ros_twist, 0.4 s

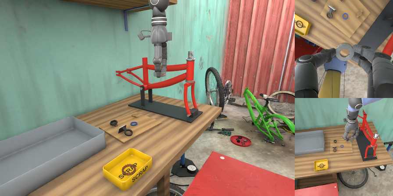R 793 -9 1052, 2 0 -100, 17 -99 1, 41, tips 0 -32 176, 15 32 177, -15 32 177. Base. Camera 587 672 1169, 35 -88 -32, -93 -35 -4

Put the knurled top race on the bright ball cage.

twist: {linear: {x: -0.116, y: -0.118, z: 0.207}, angular: {x: 0.00, y: 0.00, z: 0.81}}
gripper: {position: 0.026}
thumb: {thumb_x: 0.000, thumb_y: 0.000, thumb_z: 0.000}
index: {index_x: 0.000, index_y: 0.000, index_z: 0.000}
middle: {middle_x: 0.000, middle_y: 0.000, middle_z: 0.000}
cmd_vel: {linear: {x: 0.000, y: 0.000}, angular: {z: 0.000}}
